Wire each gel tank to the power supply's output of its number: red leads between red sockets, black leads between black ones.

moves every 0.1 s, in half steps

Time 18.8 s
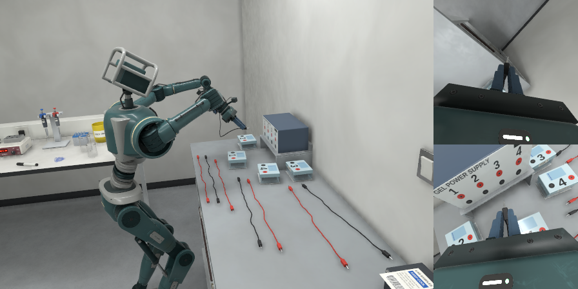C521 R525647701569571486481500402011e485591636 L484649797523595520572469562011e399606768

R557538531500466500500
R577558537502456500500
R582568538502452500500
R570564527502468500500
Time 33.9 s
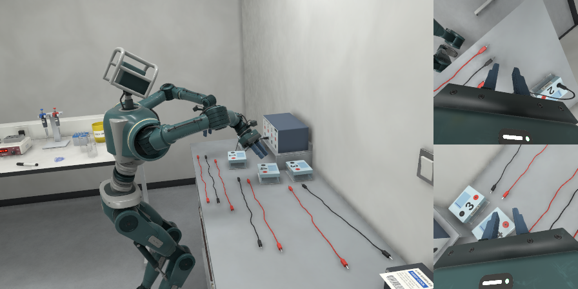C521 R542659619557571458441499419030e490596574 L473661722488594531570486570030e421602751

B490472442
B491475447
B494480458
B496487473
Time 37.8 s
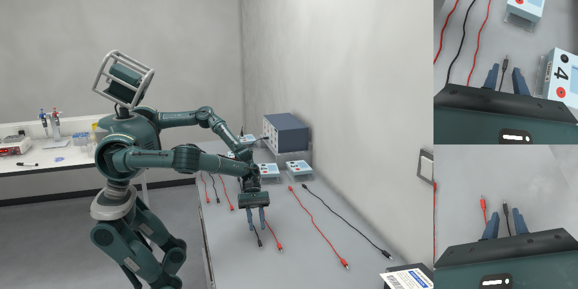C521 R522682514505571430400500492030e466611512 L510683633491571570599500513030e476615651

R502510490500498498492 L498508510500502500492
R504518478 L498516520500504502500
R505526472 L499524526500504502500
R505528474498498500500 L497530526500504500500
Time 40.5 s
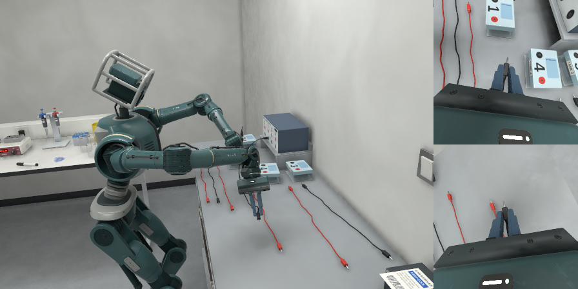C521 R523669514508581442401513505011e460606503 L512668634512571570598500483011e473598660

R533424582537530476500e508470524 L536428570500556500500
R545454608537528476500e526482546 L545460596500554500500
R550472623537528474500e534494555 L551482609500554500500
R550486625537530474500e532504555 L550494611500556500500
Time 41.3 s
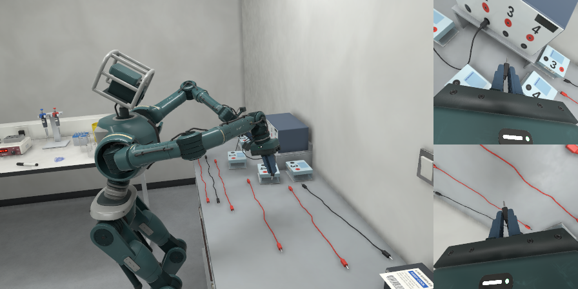C521 R543650562527596487425529560011e470603525 L532654675560572535551500414011e451596715

R545488604531524477500e516508554 L551522587502554498500
R537490582526520480500 L556540561500548498500
R522496545514510488500 L553550532500530498500
R508500514505502497500 L542546514
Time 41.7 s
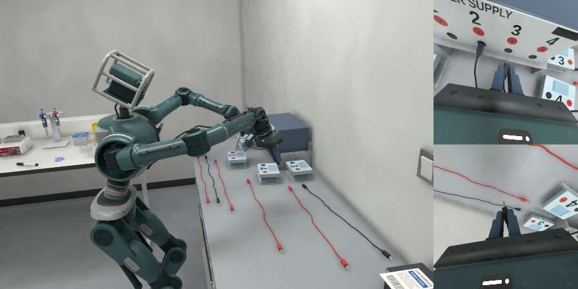C521 R552648584540592501441524577011e473605535 L544661692570571511516500401011e444605724

L522526500
L507508497
hold
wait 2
L502500500
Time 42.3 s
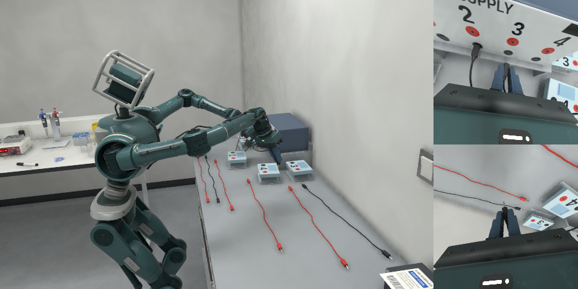C521 R552648584541591502441524577011e473605535 L548666693570571510514500401011e446606723

L506500501
L508502501
L508502501
L508500501
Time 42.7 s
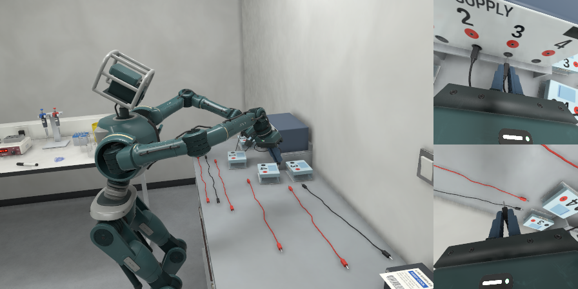C521 R552648584541591502441524577011e473605535 L549666693570571510514500401011e447606722

L508500501
L506502501
L506502501
L506504499
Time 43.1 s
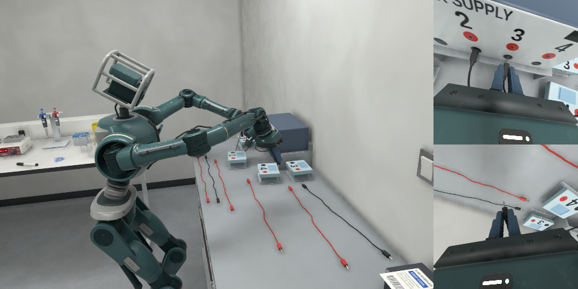C521 R552648584541591502441524577011e473605535 L551666693570571510514500401011e448606721

L504506499
L504506501
L504504501
L506504501
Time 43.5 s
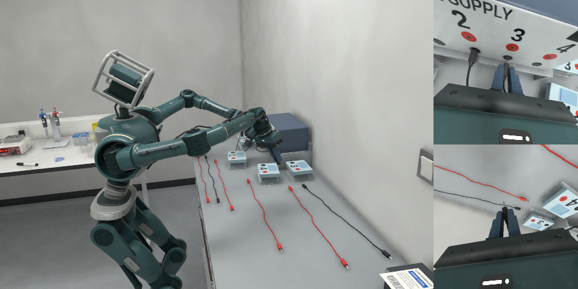C521 R552648584541591502441524577011e473605535 L552667693570571510514500401011e449607721

L508502501
L510500502
L512500502
L516500503
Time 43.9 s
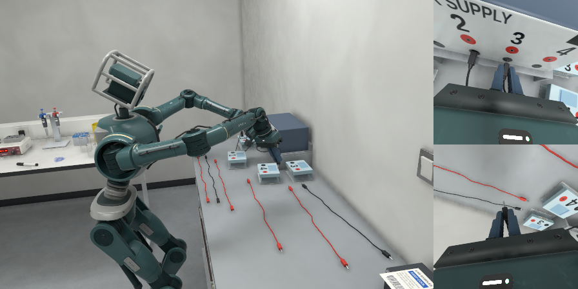C521 R552648584541591502441524577011e473605535 L553667693570571510514500401011e450607720

L516500503
L516498503500500498500
L520498504
L524498504501500496500
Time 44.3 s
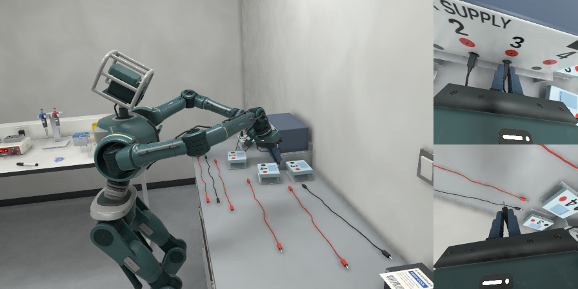C521 R552648584541591502441524577011e473605535 L554667694569572509514500401011e451607719

L526498505501500494500
L526496505
L528496505501500494500
L531496506
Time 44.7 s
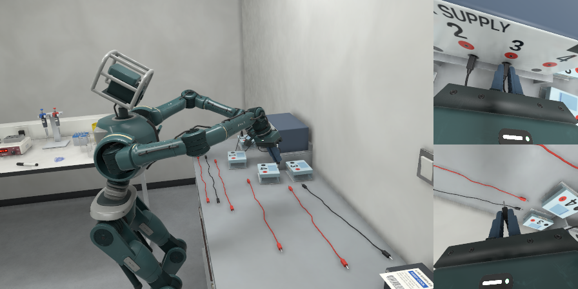C521 R552647584541591502441524577011e473605535 L555667694569572510514500401011e452607718

L504504501500500500500
hold
hold
hold
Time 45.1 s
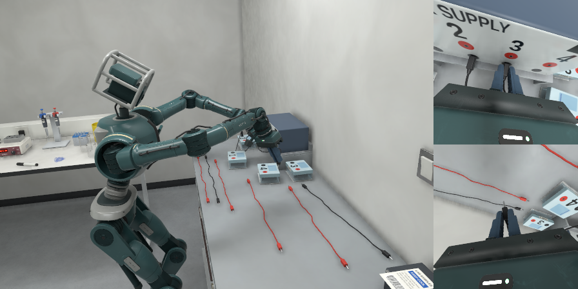C521 R552648584541591502441524577011e473605535 L555667694569572510514500401011e452607718

hold
hold
L502504500
L500504500
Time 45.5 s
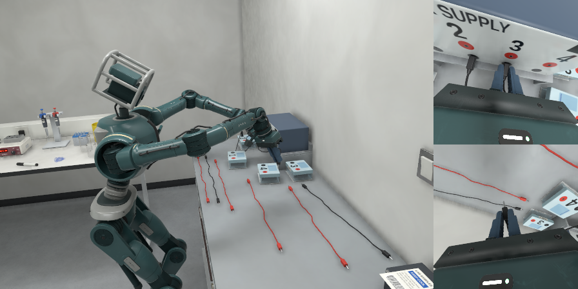C521 R552648584541591502441524577011e473605535 L555667694569572510514500401011e452607718

hold
hold
hold
L498504500500500502514
hold
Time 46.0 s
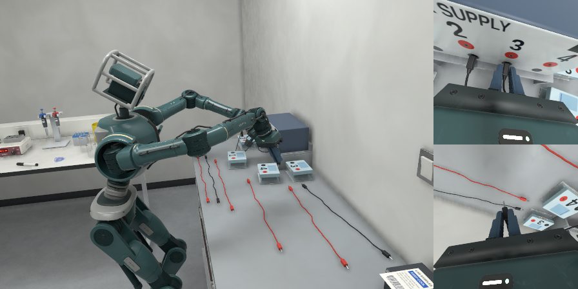C521 R552648584541591502441524577011e473605535 L555667694568572510515500401019e452607718

hold
hold
R501492504502502498500 L496494499
R502466523516512489500 L478474496500498500500
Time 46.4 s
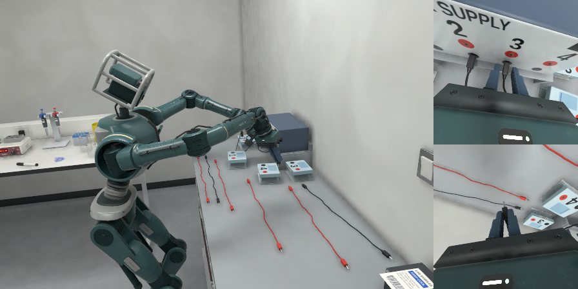C521 R553646585542591504443523579011e473605535 L554666693568572510515500401025e451607718

R504438542528524479500 L462450497500490500500
R505420550535528474500 L458420498500474500500
R506414552538530473500 L463400503500458500500e489450492
R507418548537530474500 L471392515500450500500e500446480
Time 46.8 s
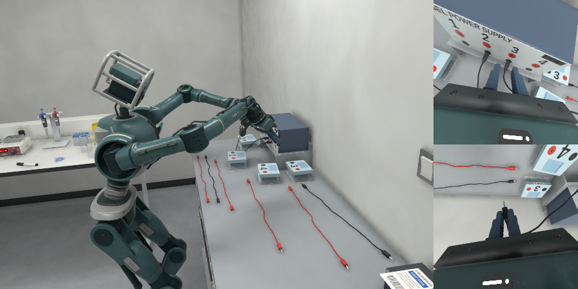C521 R554629596561578515466509594011e471600533 L545648694565572526537500407025e447599720

R506428544533526478500 L474400528500450500505e500452478
R503460527519514487500 L465432544500458500500
L460466551502468500500
L476488532502482500500
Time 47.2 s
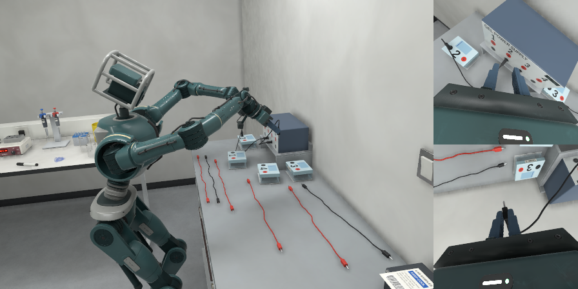C521 R554621601569571518475500597011e471598534 L539635702556571542560500420030e444593719

hold
L500500500
hold
hold
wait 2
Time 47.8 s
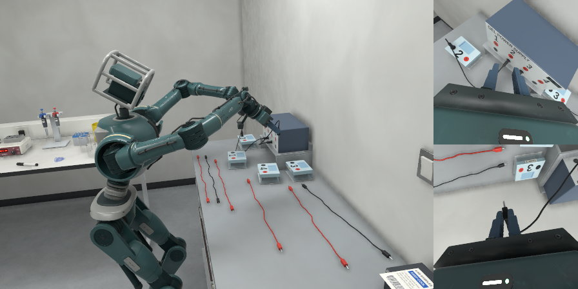C521 R554622601568571518475500597011e471598533 L538635703555571544562500422030e444593719

B500502506
B499507521
B499513538
B498517550
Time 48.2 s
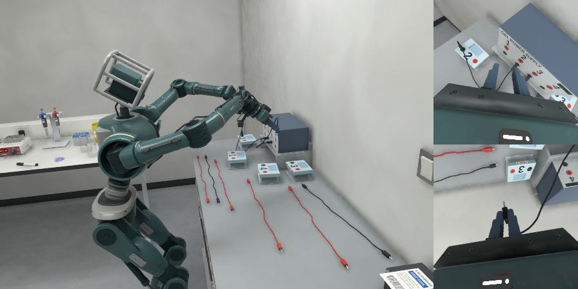C521 R554622613567571523469500595011e475598542 L531634715552571548567501426030e437593725

B498518553
B498516547
B499511532
B500505515
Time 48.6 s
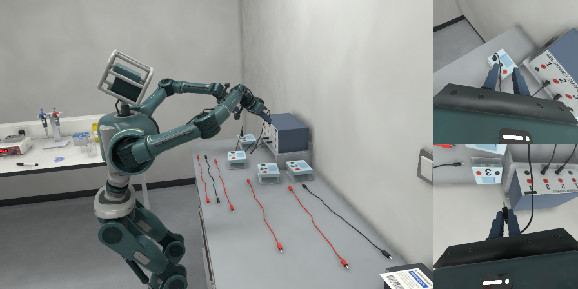C521 R550621645563571531456500590011e482598562 L513635742545571554577500436030e418593738

B501504513
R501500496 B501508526
L499502504 B502514543
B502518553
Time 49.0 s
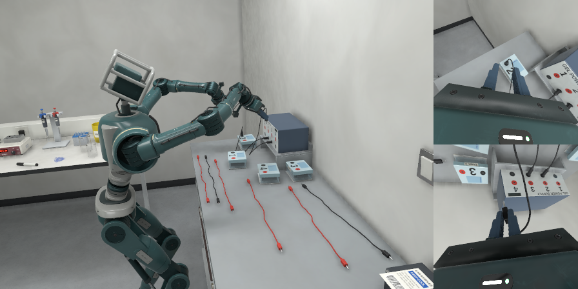C521 R547621660561571537449500586011e486598573 L503634755540571558582501442030e409593744

B502518553
B502514542
B501508525
hold
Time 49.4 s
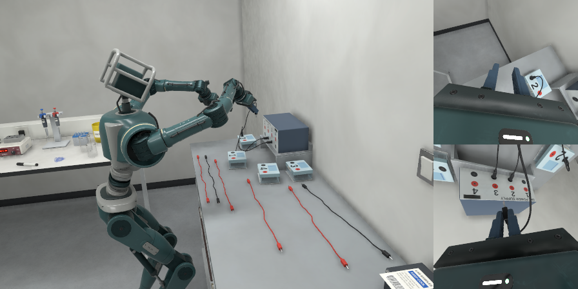C521 R539621688556571543438500579011e490598593 L483635776533571562588500453030e391593753

hold
hold
hold
hold
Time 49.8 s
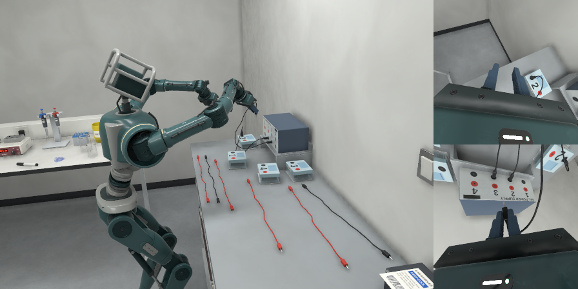C521 R539621687556571544438500579011e490598592 L483635775533571562588500453030e391593752

hold
hold
hold
hold
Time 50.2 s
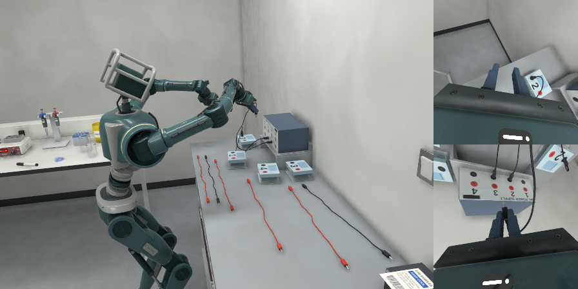C521 R539621687555571544438500579011e490598593 L483635775533571562588500453030e391593752

hold
hold
hold
R525510476
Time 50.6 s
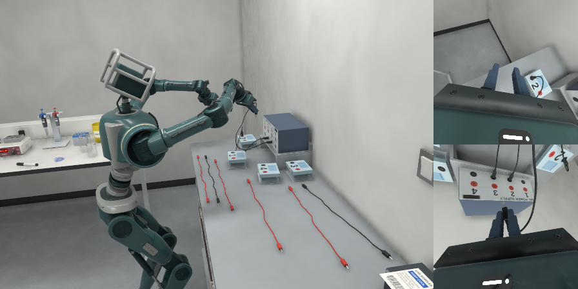C521 R539621688555571544438500579011e490598593 L483635775533571562588500453030e391593752

R552520453
R574526432
R582530424
R587532419e511528453
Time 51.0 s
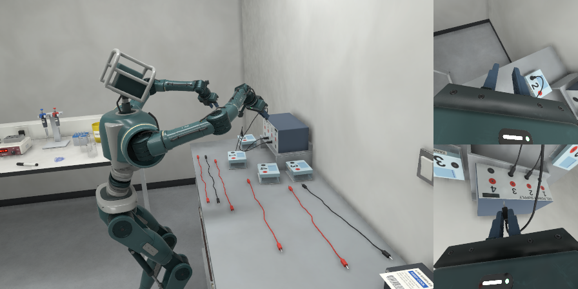C521 R552626676555571544438500578011e493604583 L483635775533571562588500453030e391593752

R587534419e507524461
R586542421e506526469
R581552426
R564572443500502500500
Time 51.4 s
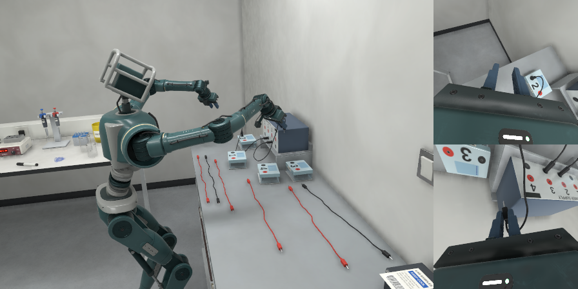C521 R573636656555571544438500578011e494610576 L483635775533571562588500453030e391593752

R544596459
R522610480
R505612493
R500594500e500536498
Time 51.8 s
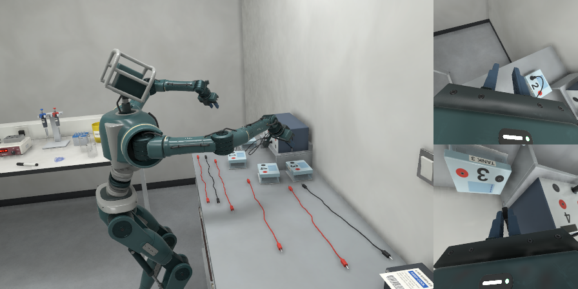C521 R579657651556571543439500579011e495622574 L483635775533571562588500453030e391593752

R498568500
R498534502
hold
hold
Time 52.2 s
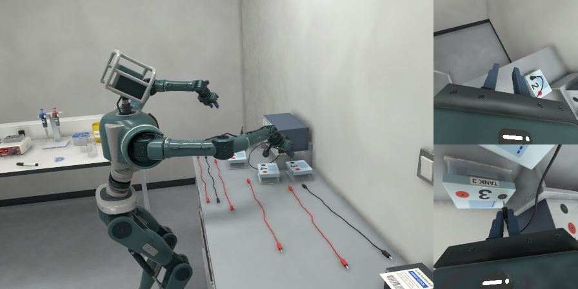C521 R579669650556571543439500579011e495625574 L483634775533571562588500453030e391593752

hold
hold
hold
R500502500
R500504498
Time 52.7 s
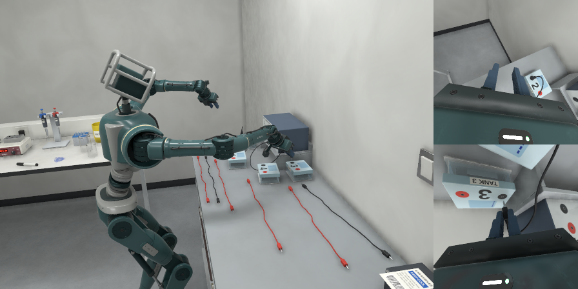C521 R578669651556571543439500579011e495625574 L483635775533571562588500453030e391593752

R500508498
R500508498
R500508500
R500508500
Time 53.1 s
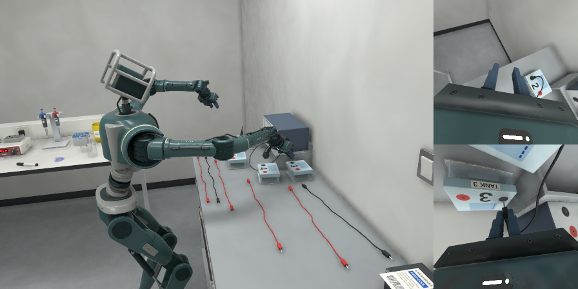C521 R579671650556571543439500579011e495626574 L483635775533571562588500453030e391593752

R500508500
R502506500
R504506501
R506504503
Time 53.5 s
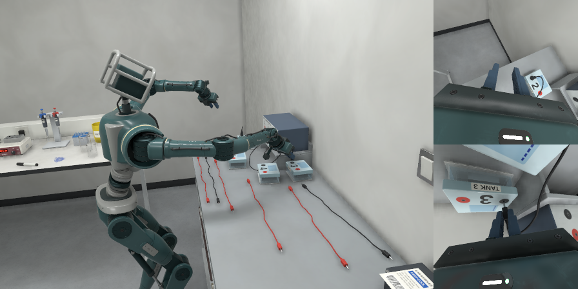C521 R579672650556571543439500579011e495627574 L483635775533571562588500453030e391593752

R505504505
R503504505
R502506500
R500510500
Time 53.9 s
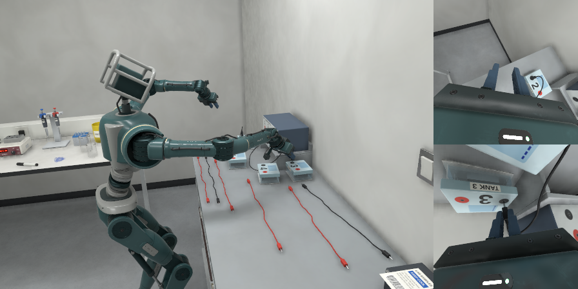C521 R579672651556571543439500579011e495627576 L483634775533571562588500453030e391593752

R500514500
R500518500
R500514500
R500520498500500502500
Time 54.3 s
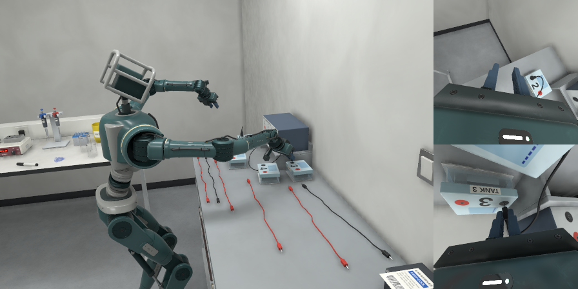C521 R579674651556570544439500579011e495628575 L483634775533571562588500453030e391593752

R500524498
R498520498
R498524498497500504500
R498530498
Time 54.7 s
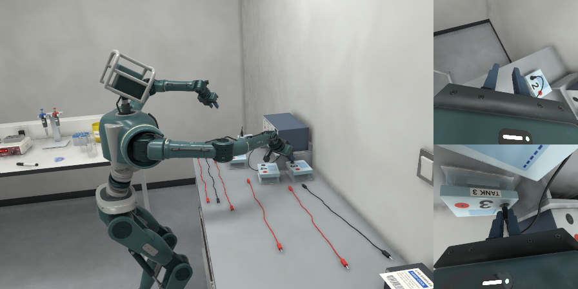C521 R579675651556570544438500579011e495629575 L483634775533571562588500453030e391593752

R498534498
R496538497495500505500
R496542497
R496546497
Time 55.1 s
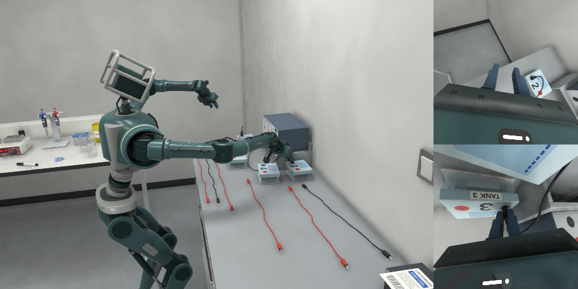C521 R579676651557569544438500579011e495630575 L483634775533571562588500453030e391593752

R497542495494500509500
R495546495
R495552495
R495556495
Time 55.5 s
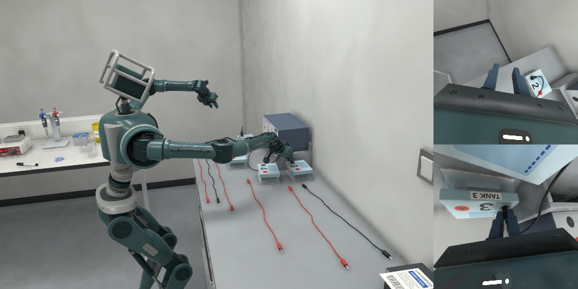C521 R579676651557569545438500579011e494630575 L482634775533571562588500453030e391593752

R504506501500500502500 L506504501
hold
hold
hold
